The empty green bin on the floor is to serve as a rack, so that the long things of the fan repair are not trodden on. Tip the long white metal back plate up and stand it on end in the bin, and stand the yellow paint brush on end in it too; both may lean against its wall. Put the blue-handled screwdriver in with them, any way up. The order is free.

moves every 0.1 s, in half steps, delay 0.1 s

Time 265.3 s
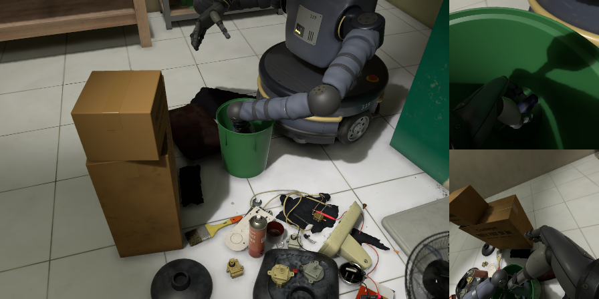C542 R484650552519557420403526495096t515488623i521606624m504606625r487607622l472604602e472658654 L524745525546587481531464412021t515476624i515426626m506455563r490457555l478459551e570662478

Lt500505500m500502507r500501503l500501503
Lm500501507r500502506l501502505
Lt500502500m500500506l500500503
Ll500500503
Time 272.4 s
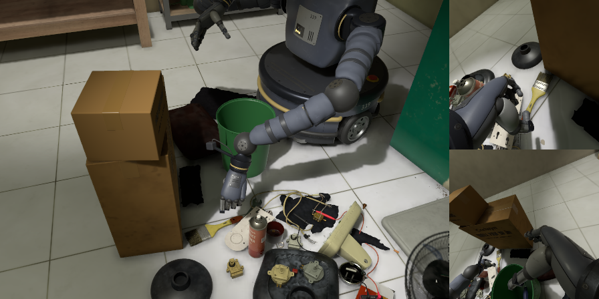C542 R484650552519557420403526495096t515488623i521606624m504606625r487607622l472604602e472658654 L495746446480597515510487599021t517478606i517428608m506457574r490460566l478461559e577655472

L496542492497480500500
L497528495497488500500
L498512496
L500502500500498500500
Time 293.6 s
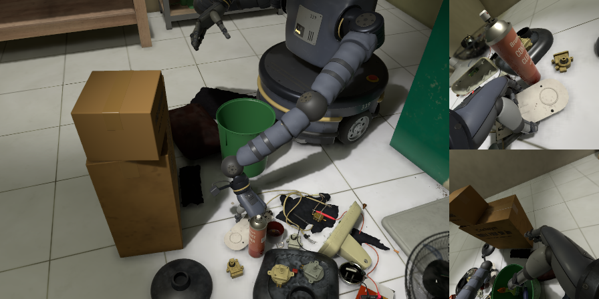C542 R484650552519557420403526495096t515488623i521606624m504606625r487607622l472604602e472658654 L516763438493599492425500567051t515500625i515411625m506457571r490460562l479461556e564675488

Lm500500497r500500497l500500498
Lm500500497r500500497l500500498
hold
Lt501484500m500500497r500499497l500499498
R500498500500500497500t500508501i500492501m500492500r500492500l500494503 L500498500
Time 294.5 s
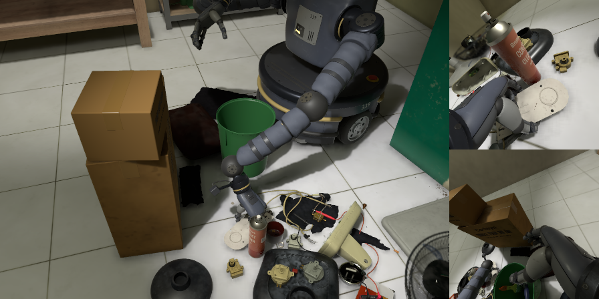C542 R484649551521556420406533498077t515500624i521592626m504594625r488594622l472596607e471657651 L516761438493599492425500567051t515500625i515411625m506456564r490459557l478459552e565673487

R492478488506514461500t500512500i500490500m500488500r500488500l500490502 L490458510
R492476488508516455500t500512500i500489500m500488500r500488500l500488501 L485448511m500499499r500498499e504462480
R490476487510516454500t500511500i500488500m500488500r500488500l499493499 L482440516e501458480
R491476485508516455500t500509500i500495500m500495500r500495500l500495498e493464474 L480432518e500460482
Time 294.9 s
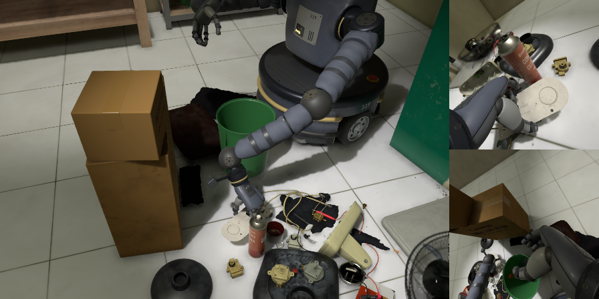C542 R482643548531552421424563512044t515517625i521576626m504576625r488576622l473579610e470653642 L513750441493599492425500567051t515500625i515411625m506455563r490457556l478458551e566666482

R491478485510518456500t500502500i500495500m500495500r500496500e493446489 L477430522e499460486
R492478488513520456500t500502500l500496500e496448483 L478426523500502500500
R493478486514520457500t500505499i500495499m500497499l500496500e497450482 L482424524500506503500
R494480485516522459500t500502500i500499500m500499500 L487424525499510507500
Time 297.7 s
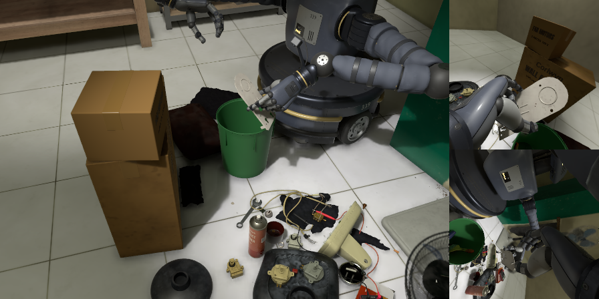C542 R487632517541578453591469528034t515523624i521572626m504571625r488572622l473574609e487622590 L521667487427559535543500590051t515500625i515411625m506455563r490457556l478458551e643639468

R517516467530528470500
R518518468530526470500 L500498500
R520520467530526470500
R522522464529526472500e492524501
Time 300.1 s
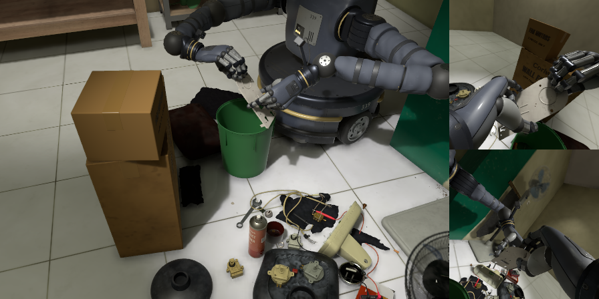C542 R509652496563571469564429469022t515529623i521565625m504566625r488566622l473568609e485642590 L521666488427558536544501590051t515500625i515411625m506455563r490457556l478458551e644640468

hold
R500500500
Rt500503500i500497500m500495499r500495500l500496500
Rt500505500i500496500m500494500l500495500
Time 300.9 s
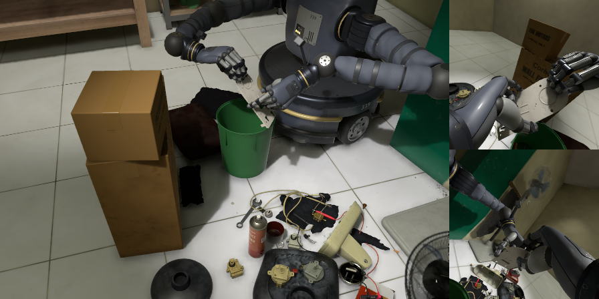C542 R509652496563571469563429469009t515535624i521560625m504557625r488557622l473560609e485643590 L521666488427558536544501590051t515500625i515411625m506455563r490457556l478458551e644640468

Rt500504500i500496500m500495500r500494500l500495500
Rt500499500i500496500m500494500r500499499l500495500
Ri500496500l500496500
Ri500495500m500499499
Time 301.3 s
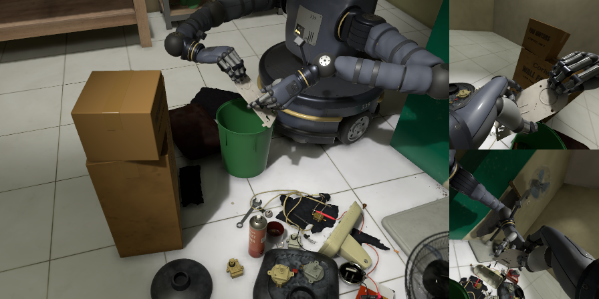C542 R509652496563571469563429469004t516535625i521555625m504552626r487554621l472554609e485643590 L521667488427558536544501590051t515500625i515411625m506455563r490457556l478458551e644640468

Rt499502499m500499499l500498500
Rt500511497i500497498m500497498l500496500
Rt501515495i500496497m500495498r500499500
Rt501514496m500495498
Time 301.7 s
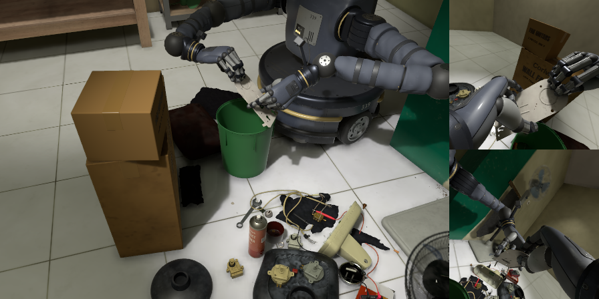C542 R509652496563571469563429469000t516538624i521552624m504552625r487555621l472550609e485643590 L521666488427558536544501590051t515500625i515411625m506455563r490457556l478458551e644640468

Rt501515495i499494497m501493497
Rt501517494i499492497m501492496r500498499
Rt502518493m501491496
Rt502520491i499490496m501490495
Rt502523490i499489495m501489495
Rt502524489i499488494m501489494r501498499 Lt500488500i501510500
Rm500488494l500499500 Lt500496500i500503500
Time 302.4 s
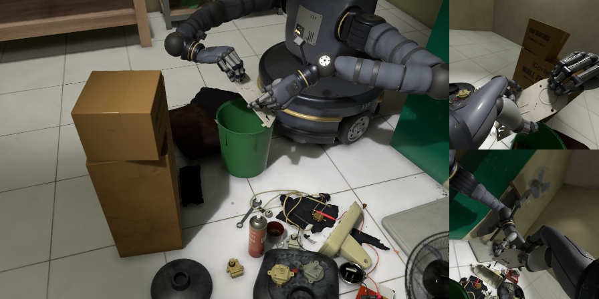C542 R509652496563571468563429469000t516539624i521551624m505552626r487553621l472550609e485643590 L521666488427558536544500590051t515500625i515411625m506455563r490457556l478458551e644640468

Lt500501500i500499500
Lt500502500i500498500
Lt500503500i500498500
Rt502521491i499489495m503491495 Lt500504500i500496500
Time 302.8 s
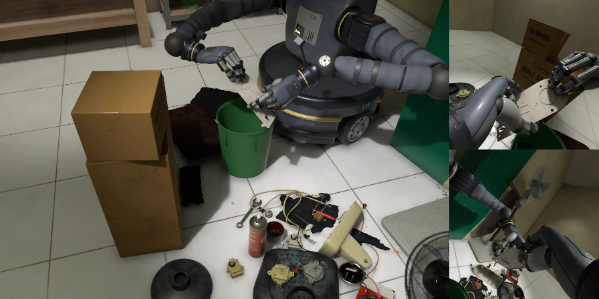C542 R509652496563571469564429469000t516540623i521553624m502550626r488552620l472549609e485643590 L521666488427558536544501590055t515502624i515409625m506455563r490457556l478458551e644640468

Rt501515494i499490496m503492496r500501501 Lt500507500i500490500m500501505r500502504l501502502
Ri499488495 Lt500504500m500502507l501502506
Lm500502508r500502507l500501504
Rt500514495 Lm500500506r500500504l500501503
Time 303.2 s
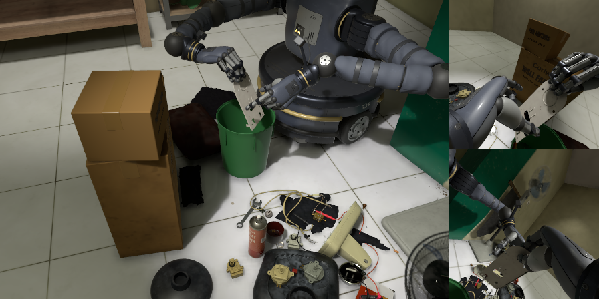C542 R509652496563571469564430468000t516540623i520554625m504551626r488553621l472549609e485643590 L521666488427558536544501590065t515508624i515399625m506457570r490459560l479460555e644640468

Lm500499504r500500502l500500502
Lr500500502
Ll500500502
Lm500500501r500500502
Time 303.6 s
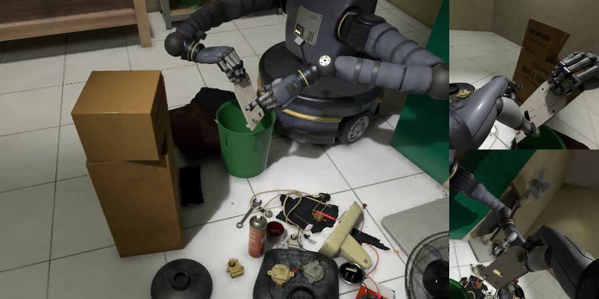C542 R509652496563571469564430469000t516540623i520554625m504551626r488553621l472549609e485643590 L521666488427558536544501590065t515508624i515399625m506456573r490459564l478461558e644640468

Lr500500502l500500502
Ll501500501
L503496500r500501501
Rt499515495i500489496m500491495r500499500 L508490496
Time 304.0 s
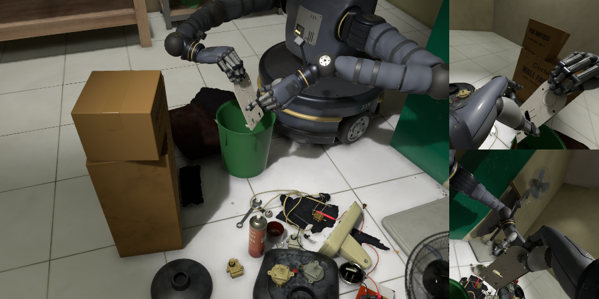C542 R509652496563571469564430469000t516540623i520553625m504551626r488553621l472549609e485643590 L521666488427558536544501590065t515508624i515399625m506456574r490459566l479461559e644640468

L518482491
L527476486
R500498503502502501500 L539470481
R501498506505506504500 L552464475
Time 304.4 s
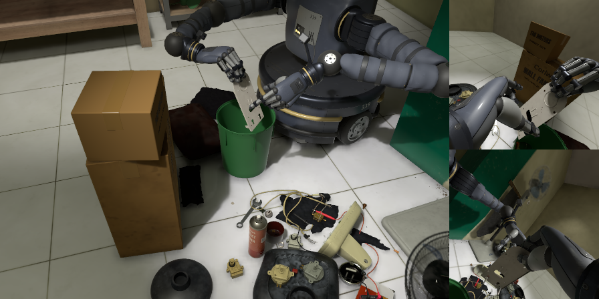C542 R509652496563571469564430468000t516540624i520554625m502550626r488552621l472549609e484642590 L527661485427558535544501590065t515508624i515399625m506456574r490460566l479461559e652640472

R502496510508510506500 L564460470
R504496514512512510500 L569460466
R505494519516516516500 L570464465
R507494524517520517500 L570466465e560526552
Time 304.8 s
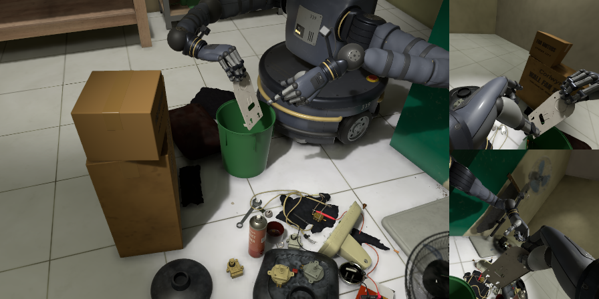C542 R509652499556577470565437458000t516540624i520553625m502550626r488552621l472549609e479638598 L540654478427558535544501590065t515508624i515399625m506456574r490460566l479461559e667643482

R508494525519524518500t499515494m503490494r500499500 L563470471e544524544
R507496524520524519500 L549476478
R507496524520524519500 L531484484
R507496524520524519500t498515494m499490494r500498499 L519490490
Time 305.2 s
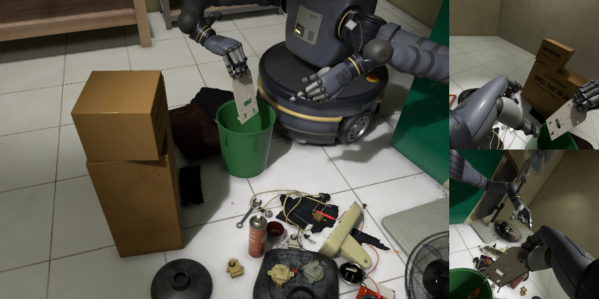C542 R510652505536590475563456436000t516539624i520553625m506551626r488552621l472549609e476626608 L553648472427558536544501590065t515508624i515399625m506456574r490460566l479461559e675646490

R507498526520522519500t498516493 L509496495
R508500528520522519500t498515494i500490496
R510506532520522519500t499517493i500490495r500499500 L500500500
R512508536520524519500
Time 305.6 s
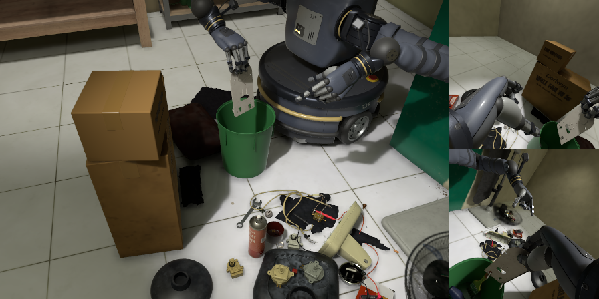C542 R511653510521596483557474422000t516539624i521553625m503550626r488551621l472549609e478610615 L554647471427558536544501590065t515508624i515399625m506456574r490460566l479461559e676647491

R514514537520522519500
R514516537519520518500t498515494i499491497
R510516535516518516500t499518493i499490496m502489494
R508510528513516513500t498516494m502490494
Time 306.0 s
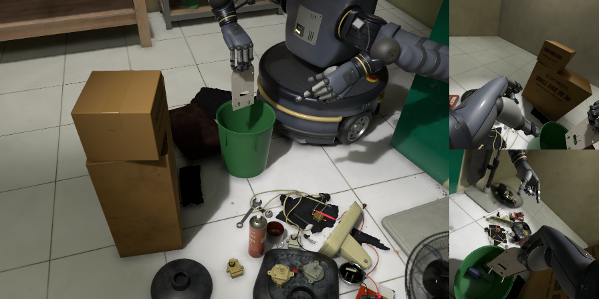C542 R513656519505600496545494411000t516539624i521552625m503550626r488551621l472549609e485595619 L554647471427558536544501590065t515508624i515399625m506456574r490460566l479461559e675647491

R506506518511510509500t498515494i500491496
R504504511506506505500i500492497
R501502506
hold
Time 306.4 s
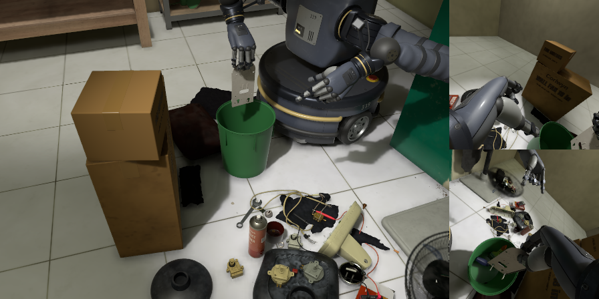C542 R514658523500600501538501408000t516539624i522552625m506550626r488551621l472549609e489590619 L554647471427558536544501590065t515508624i515399625m506456574r490460566l479461559e675647491

hold
hold
hold
R502498501
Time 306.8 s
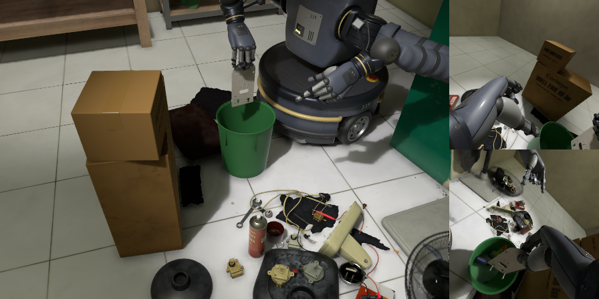C542 R514658523500600501539501408000t516539624i522552625m506550626r488551621l472549609e489590619 L554647471427558536544501590065t515508624i515399625m506456574r490460566l479461559e675647491

hold
hold
hold
R500508500502500501500
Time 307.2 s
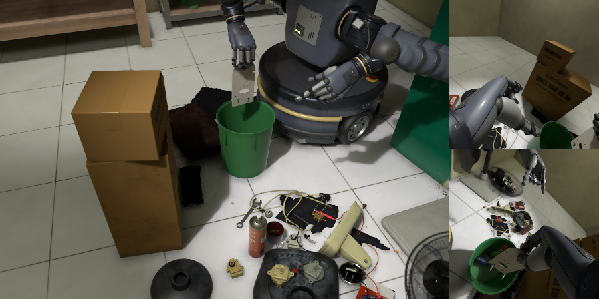C542 R514658523500600501539501408000t516539624i522552625m506550626r488551621l472549609e489590619 L554647471427558536544501590065t515508624i515399625m506456574r490460566l479461559e675647491

R501522498
R501546498
R501566498502500501500
R501580498
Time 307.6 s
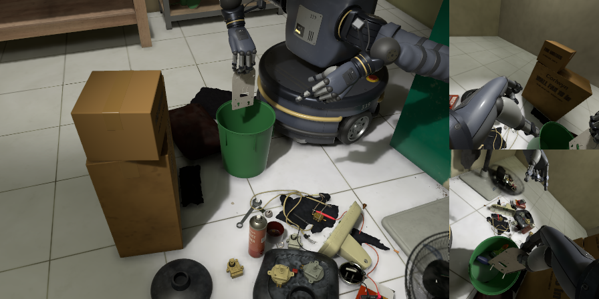C542 R514668523499600503539503408000t516539624i522552625m506550626r488551621l472549609e488592616 L554647471427558536544501590065t515508624i515399625m506456574r490460566l479461559e675647491

R501588498502500501500
R500592497503500500500
R501592498t499516493i499494497m498489493r500498499
R501588498502500501500e498532462
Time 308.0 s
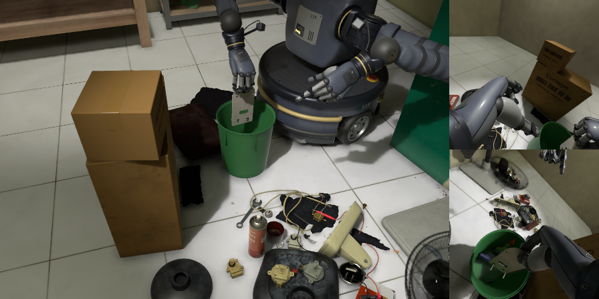C542 R514688522499600504539504408000t516539624i521552625m504550625r488550621l472549609e487598608 L554647471427558536544501590065t515508624i515399625m506456574r490460566l479461559e675647491

R501584498m500490494e501532462
R500580500502500501500t499516494m503493496e503532461
R499576502503500503500e503534461
R500570500
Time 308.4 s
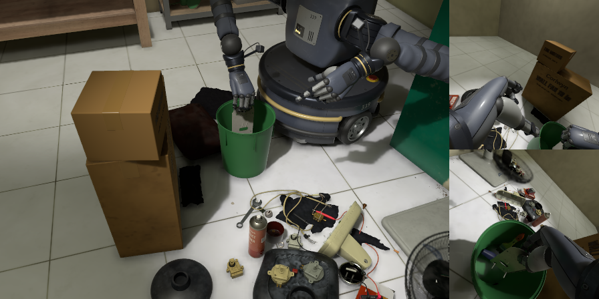C542 R514704522498600506539506408000t516539624i521552624m503550625r488549620l472549609e487606600 L554647471427558536544501590065t515508624i515399625m506456574r490460566l479461559e675647491

R500566500m501491495
R499554502
R499544502
R500532500
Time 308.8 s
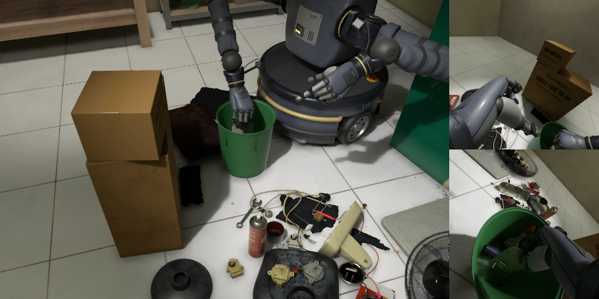C542 R514718522498600506539507408000t516539624i521552624m502550625r488550620l472549609e488612594 L554647471427558536544501590065t515508624i515399625m506456574r490460566l479461559e675647491

R500520500
R502512501
R500508500e509498489
Re509494492
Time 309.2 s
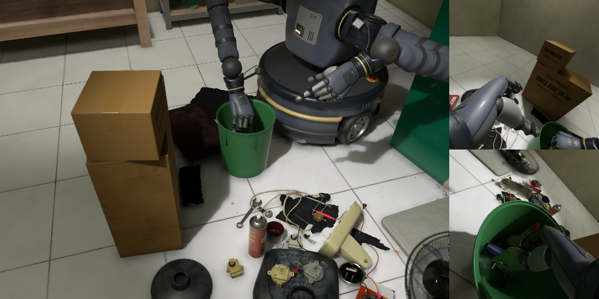C542 R515723522498600506539507408000t515539624i521552624m502550625r488549620l472549609e489614591 L554647471427558536544501590065t515508624i515399625m506456574r490460566l479461559e675647491

hold
hold
hold
R499498504502500501500t499508498i500497499m501496498
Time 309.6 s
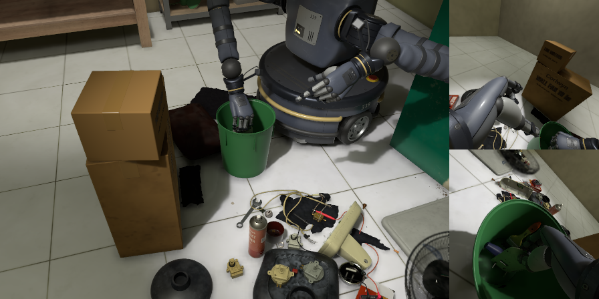C542 R514723522497600506539507408000t515539624i521552624m502550625r488549620l472549609e489613591 L554647471427558536544501590065t515508624i515399625m506456574r490460566l479461559e675647491

R498498509504500501500t500499500i500499500m500499500
R495498512506500502500t500499500i500502500m500501500r500502500l500502500
R492498516507500504500t500498500i500503500m500503500r500503500l500503500
R492500519510500503500t500498500i500504500r500504500l500504500e503490503
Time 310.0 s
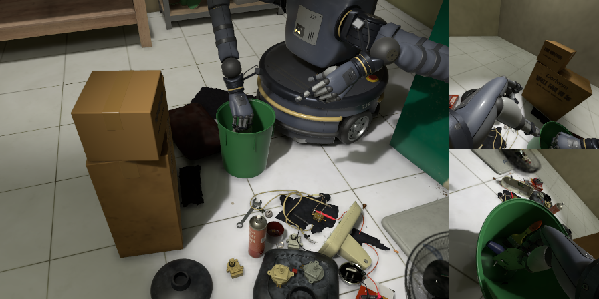C542 R513723525496599510539511408002t516536624i521554625m502552625r488551620l472550609e490612591 L554647471427558536544501590065t515508624i515399625m506456574r490460566l479461559e675647491

R492500519512500505500i500502500m500502499e503492500
R492500519515500507500e505492497
R493498518516500508500t500499499e507494495
R493500515515500507500t500500499
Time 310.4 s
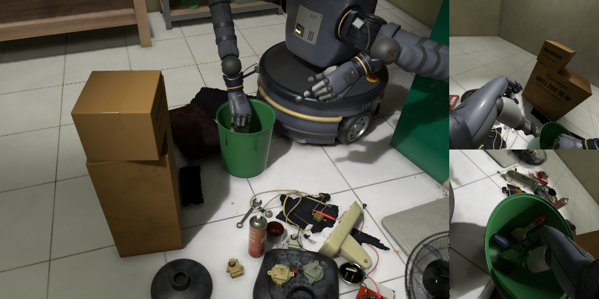C542 R511722530491597521538523410006t516534624i521556625m502553624r488554620l472553609e491610591 L554647471427558536544501590065t515508624i515399625m506456574r490460566l479461559e675647491

R493500515515500507500
R494500516516500506500e504500495
R494500516516500506500e500502500
R495500512510500503500e498504499
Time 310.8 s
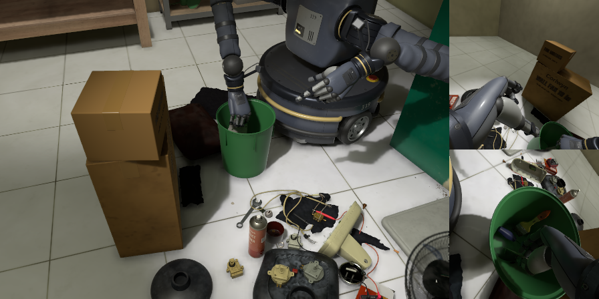C542 R510723534487594532536535413006t516534624i521556625m502554624r488554620l472553609e492610590 L554647471427558536544501590065t515508624i515399625m506456574r490460566l479461559e675647491

R498498506506500502500t500501500e497504500
R497500503503500503500e499500502
Re500502500
hold
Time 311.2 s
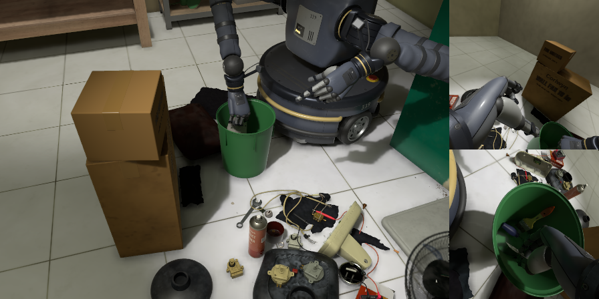C542 R509722535485593535536538415006t516534624i521556625m502554625r488554620l472553609e492610590 L554647471427558536544501590065t515508624i515399625m506456574r490460566l479461559e675647491

Rm499500501
hold
hold
Rt499501500
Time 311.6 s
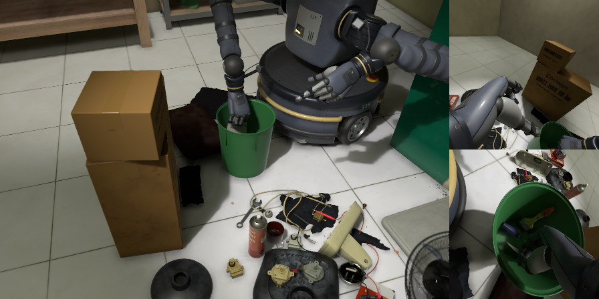C542 R509722535485593535536538415006t516534624i521556625m501554625r488553620l472553609e492610590 L554647471427558536544501590065t515508624i515399625m506456574r490460566l479461559e675647491

R500502500
Rm500499499
Rt500502500m501499499
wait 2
R500496500t499492500i500509500m500512499r500508500l499513500
